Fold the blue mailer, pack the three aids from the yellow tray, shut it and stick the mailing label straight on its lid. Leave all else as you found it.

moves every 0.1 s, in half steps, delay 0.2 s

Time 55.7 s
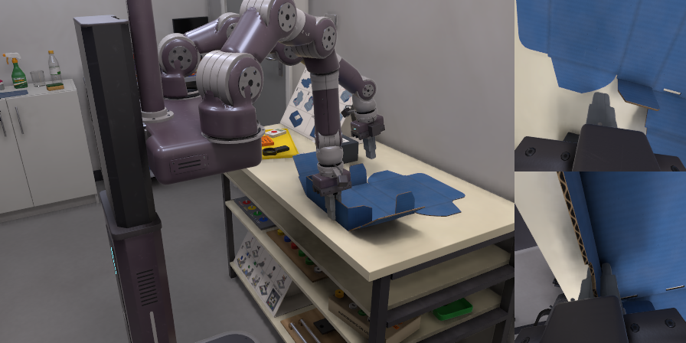C523 R550659529509599496592493538007e531535517 L589641589518598504410518460000e520549573

L497510499
hold
hold
R497506497 L484498491500500506500
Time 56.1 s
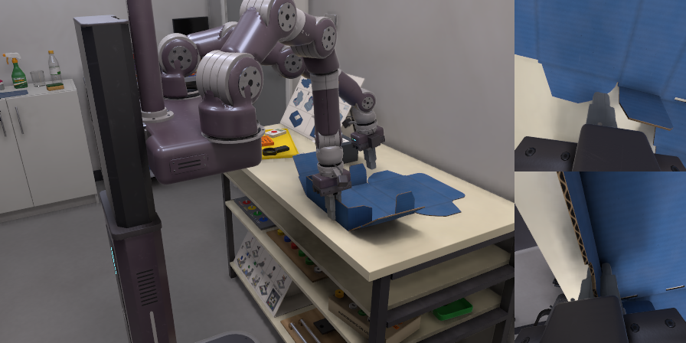C523 R550659529509599496592493538007e531535517 L589648589519598504409519462000e520557572

R499510496 L472498482498500511500
R501514497 L472490482497500510500
R501516497 L477482489498500507500
R501518497 L474480488
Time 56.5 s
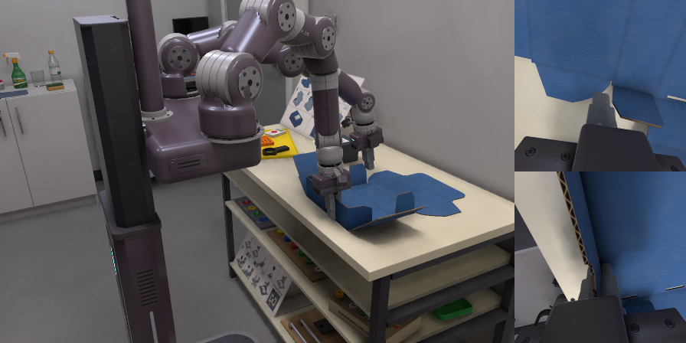C523 R550659529510599496592492538007e531535517 L586648588515599504409515462000e520555572

L471478485
L465478478498500501500
L459480474499500498500
L455486474499500498500
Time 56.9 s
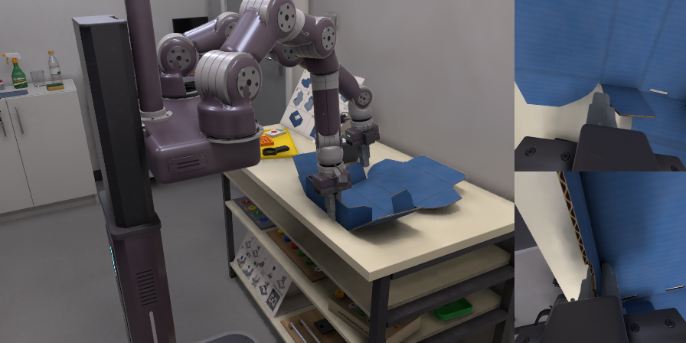C523 R550659529509599496592493539007e532535517 L582644585513599503408514462000e519547571

L454492472499500496500
L454500472499500496500
L452506472501500496500e474478486
L448514472
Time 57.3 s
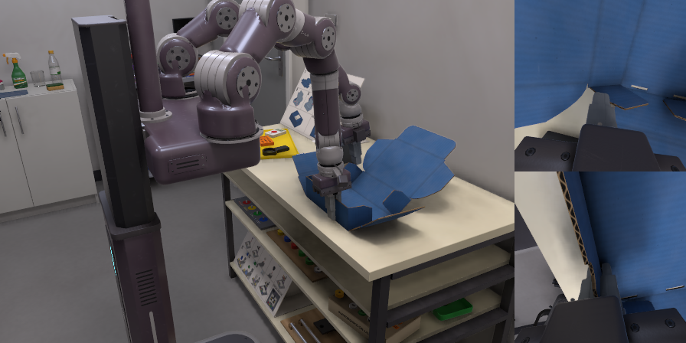C523 R550659529509599496592493539007e532535517 L574640581517598504409517462000e516536569

L444516473499502498500
L452516479499502496500
L463514485500500494500
L473512490501500496500
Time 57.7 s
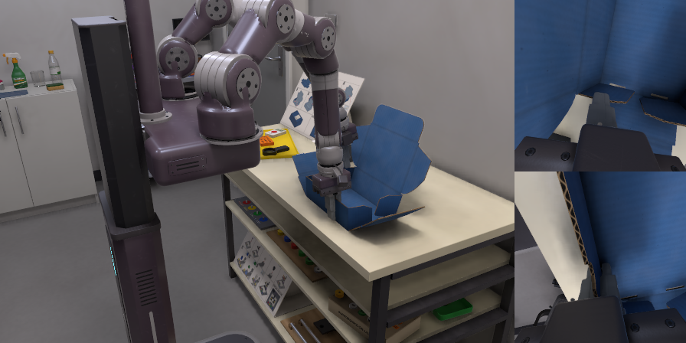C523 R550659529510599496592493539007e532535517 L564641576521598504410521462000e510530566

R501516497 L483510489501500496500
R501512497 L495510485499500498500
R499506496 L502510482
L505508485
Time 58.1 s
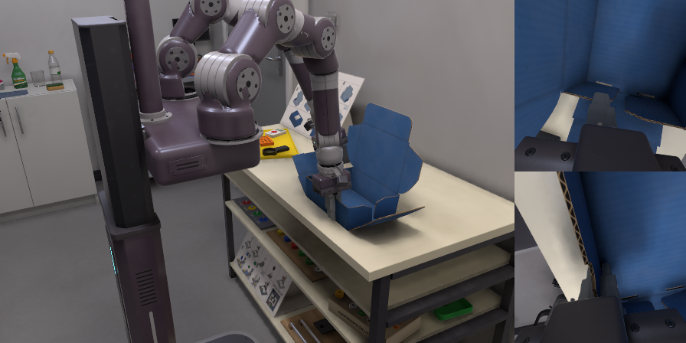C523 R550659529510599496592493539007e532535517 L558643573526596505411526462000e508529565

L504508488
L502508493498500501500
hold
hold
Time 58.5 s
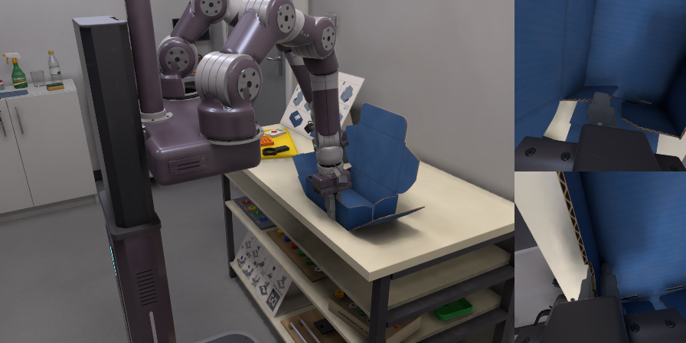C523 R550659529510599496592493539007e531535517 L559644571526596505411526462000e508530563

hold
R500498500500500500500
hold
hold
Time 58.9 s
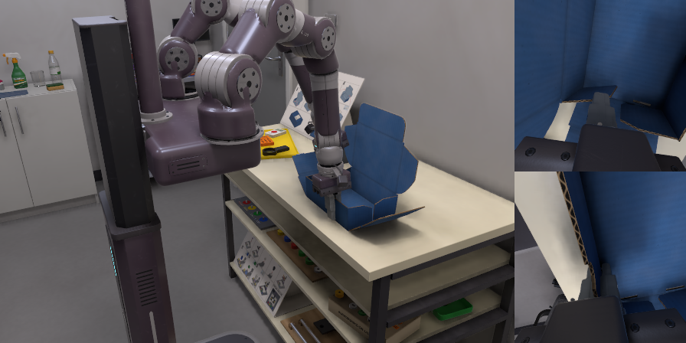C523 R550659529510599496592493539007e531535517 L559644570526596504411525462000e508530563

hold
hold
R499500498500500500537
hold
hold
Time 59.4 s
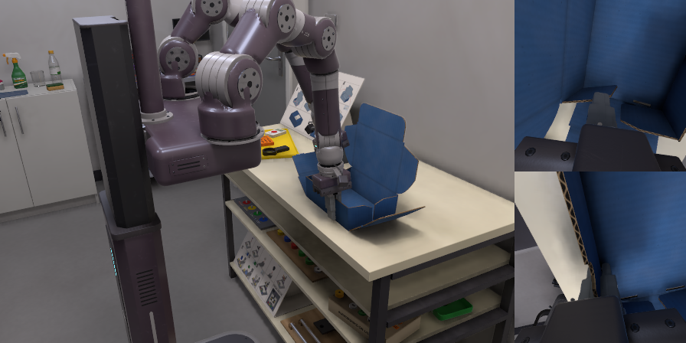C523 R550659529510599496592493539007e531535517 L559644570526596504411525462000e508530563

hold
hold
R498498501
R498492501
R497468499
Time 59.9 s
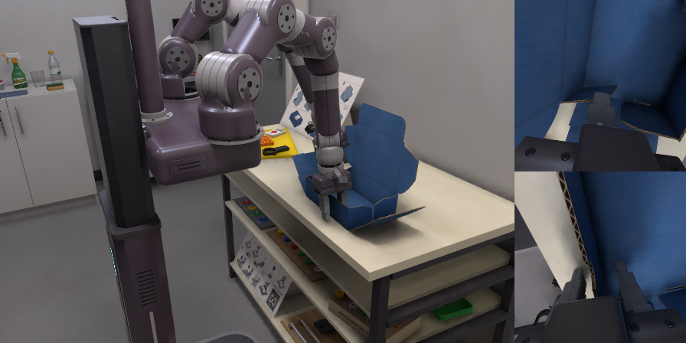C523 R550659529509599496592493539044e532535517 L559644570526596504411525462000e508530563

R499440496
R502412495500502500500
R509402488501508502500
R529412469503522503500
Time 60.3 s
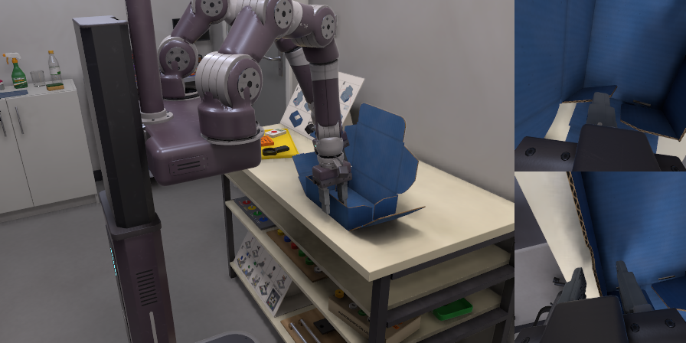C523 R550650528510599497592492539044e531528516 L559644570526596504411525462000e508530563

R549430447506536506500
R562442434507546508500
R565452431507550508500
R563464431510554509500
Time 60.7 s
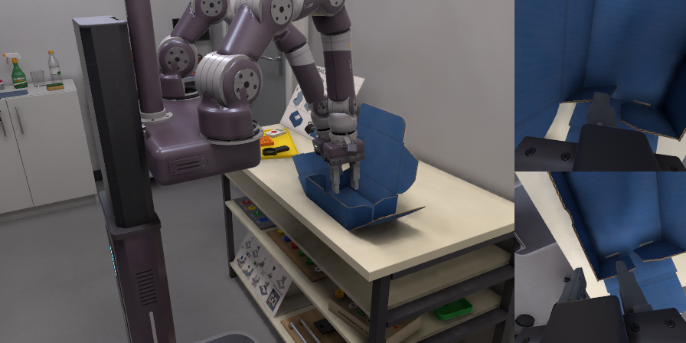C523 R557633521506600499598494521044e535511509 L559644570526596504411525462000e508530563

R557478433511558513500
R552490437512560515500
R546500444512558517500
R545506446514558516500
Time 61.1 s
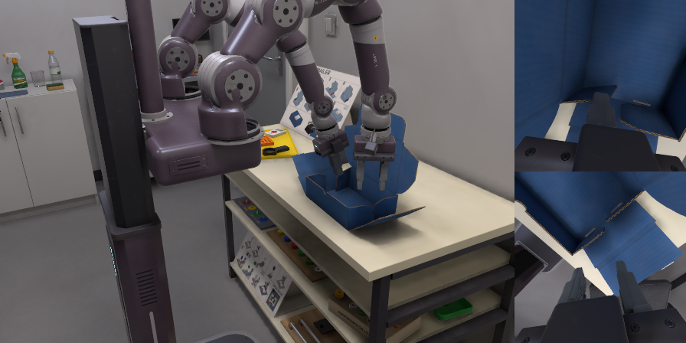C523 R570626506499600506598503481044e544505494 L559644570526596504411525462000e508530563

R543508447514558516500
R543506447514560516500
R543504447512558517500
R541506447512558517500
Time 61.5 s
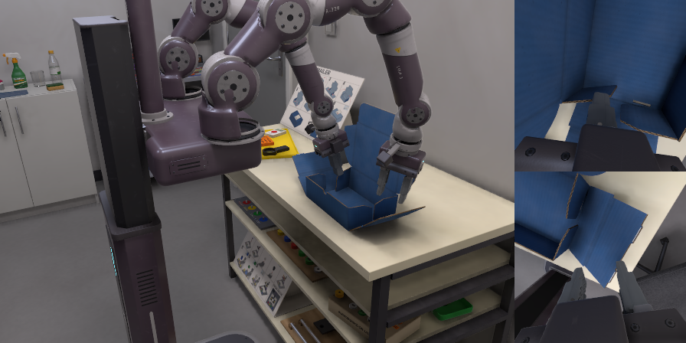C523 R580628494491598519580518443044e552510480 L559644570526596504411525462000e508530563

R542514449514556514500
R532542459511546513500
R522568473508534510500
R508580497504518505500
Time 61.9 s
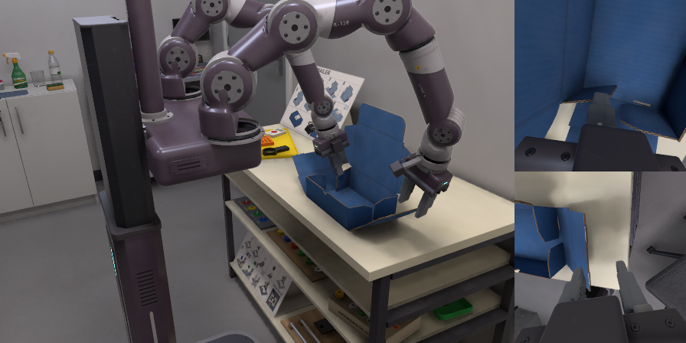C523 R589630483490594533548533419044e557517467 L559644570526596504411525462000e508530563

R493570517502506499500
R481530536502500499500
R477486548504500501500
R473454561507500502500
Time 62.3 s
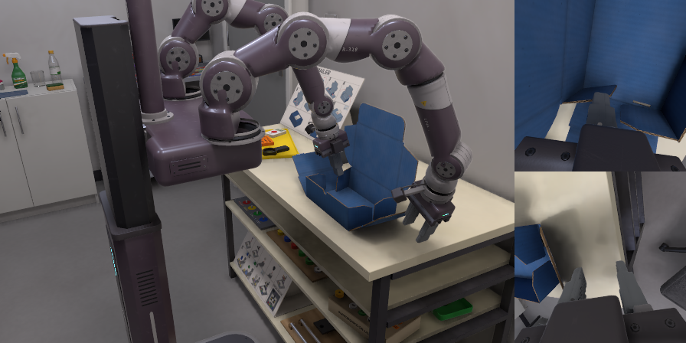C523 R590645483490592537536538415044e561531463 L559644570526597504411525462000e508530563

R470446570508500504500
R468452577507498502500
R465462580
R463476581
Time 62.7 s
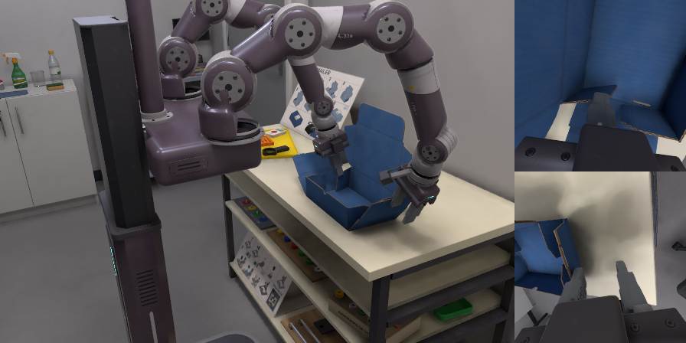C523 R585637496488590541535543417044e559525469 L559645570526596504411525462000e508530563

R465490576
R471504563501500502500
R477516550
R482526540
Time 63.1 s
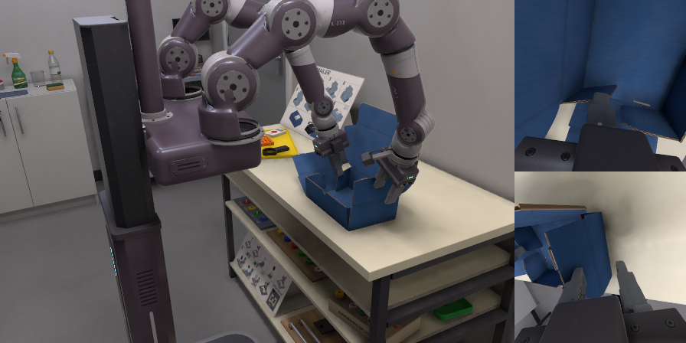C523 R578633512488590542536543417044e555519481 L559645570526597504411525462000e508530563

R484534533
R488534526497500497500
R490532519490500495500
R490528514478500491500
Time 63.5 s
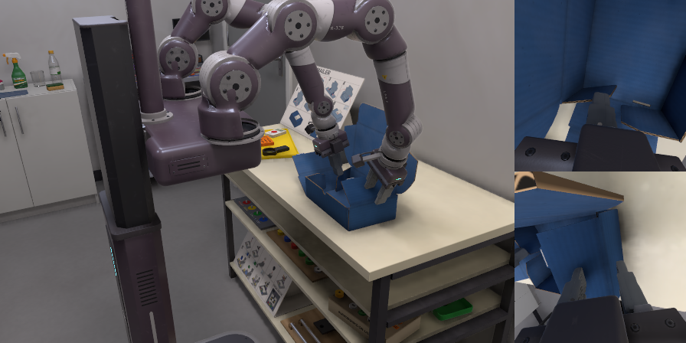C523 R575639521488590543535544417044e555523487 L559645570526596504411525462000e508530563

R489528512468500488500
R491530510463500485500
R496530506465500485500
R499526503468500486500
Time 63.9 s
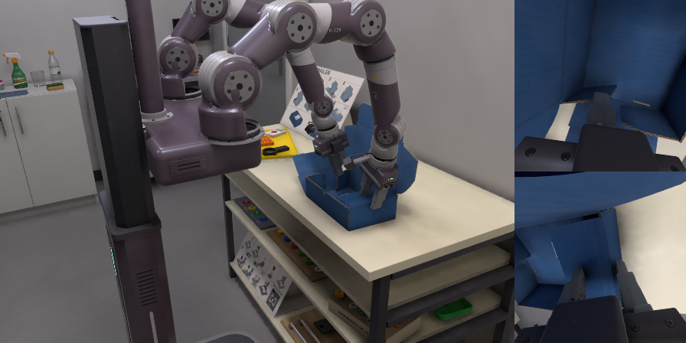C523 R573645524494596527537527411044e553525496 L559645570526597504411525462000e508530563

R500526500473500488500
R499524498474500488500
R503524490472500487500 L500504500
R505522485472502487500
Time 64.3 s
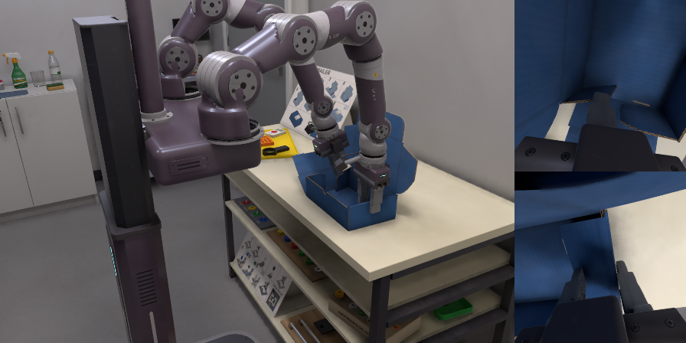C523 R573649524503600505539503408044e551527507 L559645570526596504411525462000e508530563

R506516487482502491500
R506502494494500496500
hold
hold
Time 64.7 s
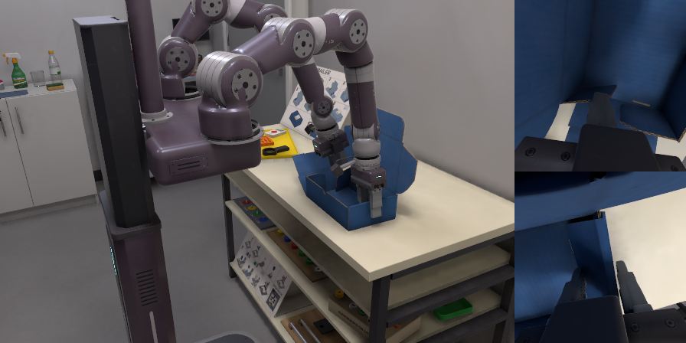C523 R574653522509599490537487408044e548531514 L559645570526596504411525462000e508530563

R503500490497500499465
R507502485495500498500
R505502485
R504504488496500499500
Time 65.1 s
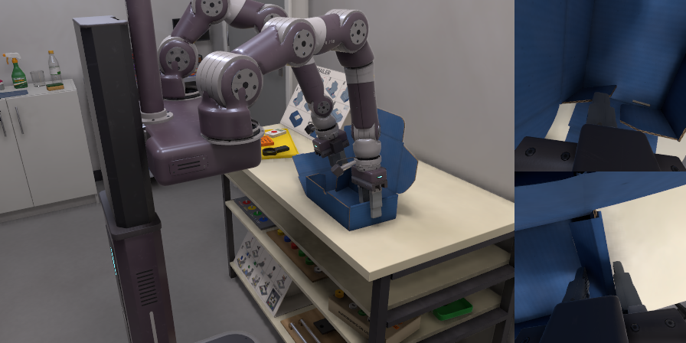C523 R574653521510599489538486408031e548531513 L559644570526596504411526462000e508530563

R501506496501500502500
R499506498506500504500
R497506499508500506500 L500504500
R498504501510500505500
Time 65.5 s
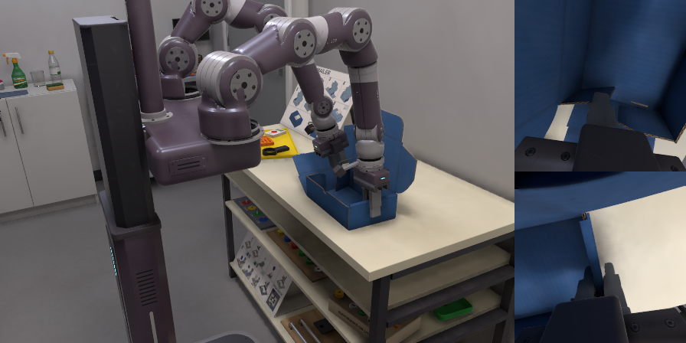C523 R575653520508599494538492408014e550530511 L559645570526596504411525462000e508530563

R500504500510500503500
R501506497505500502500
R501510497503500501500
R501516497
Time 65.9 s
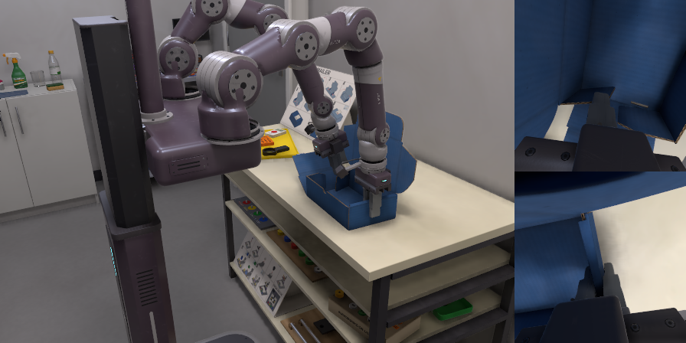C523 R574653521505600501539499408013e552530508 L559645570526596504411525462000e508530563

R501524497
R501530497
R501528497
R501526496
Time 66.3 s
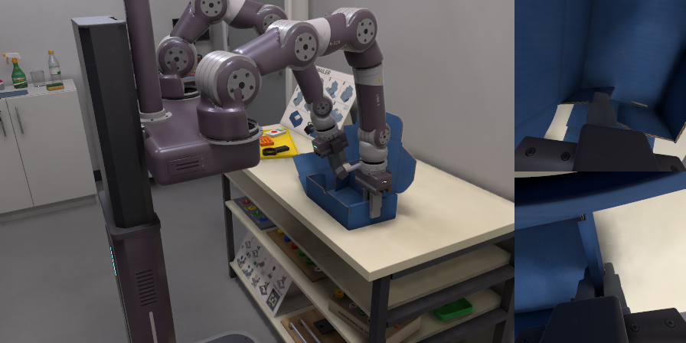C523 R574653521505600502539500408014e552531508 L558645570526596504411526462000e508530563

hold
hold
R499520496
R499518496 L500498500501500502500
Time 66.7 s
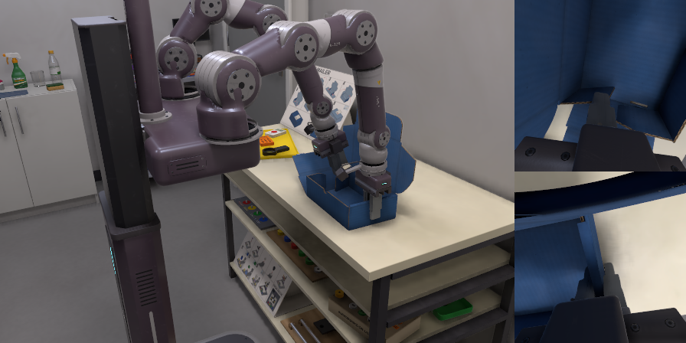C523 R575654521506600502539500408014e553532508 L558645570526596504411526462000e508530563

R499512496 L491476503499500515500
R499506496 L478452510497498527500
L466438518495488527500
R499504496 L458438525493476524500
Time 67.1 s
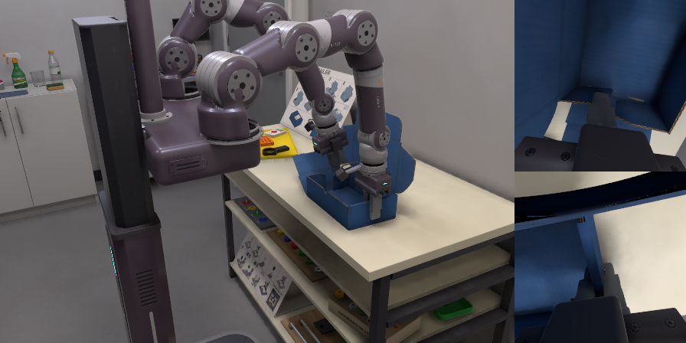C523 R575654521506600502539500408013e552532508 L557642571519598503410519462000e508529563

L459448529497466516500
L468466528498464507500
L483482519499474503500
L494494506
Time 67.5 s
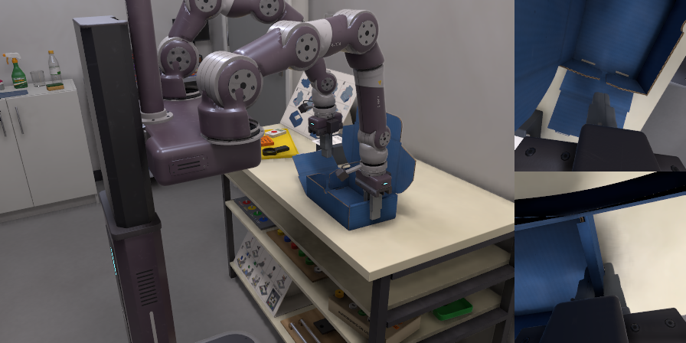C523 R575654521505600502539500408013e552531508 L549631576506600502416506446000e505519566

hold
hold
L489492512500484500540
R499506498 L478488527498466501540
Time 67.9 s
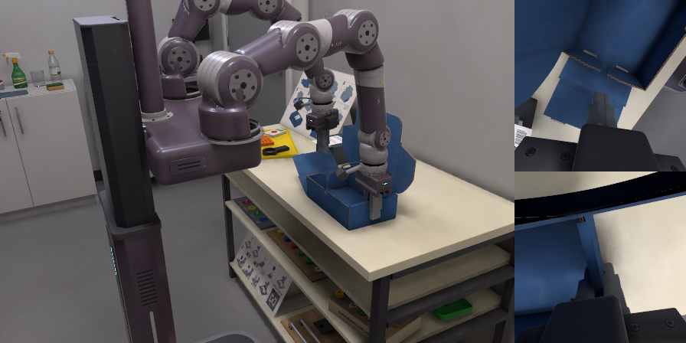C523 R575654521505600502539500408013e552531508 L548629578505600502421505439000e504517567

L472486540496450501540
L470486547494444500510
L473490550490442501500
L476496551484442502500
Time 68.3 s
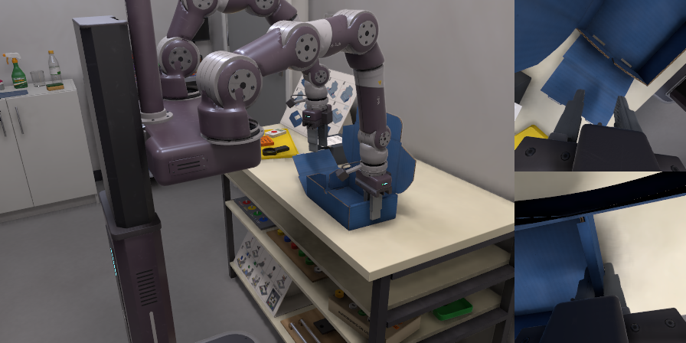C523 R575654521505600502539500408013e553531508 L544627584504600501440503420044e502515570

L483502553479444501500
L484506552477446500500
L486508551475446500500
L486508550475446500500
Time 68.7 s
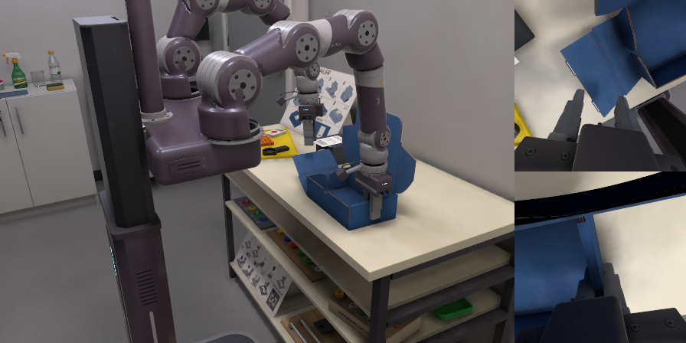C523 R575654521505600502539500408013e552531508 L539627595505599489478491403044e499515580

L486508550474448499500
L485514548476448498500
L489540540478456499500
L494566525485466499500
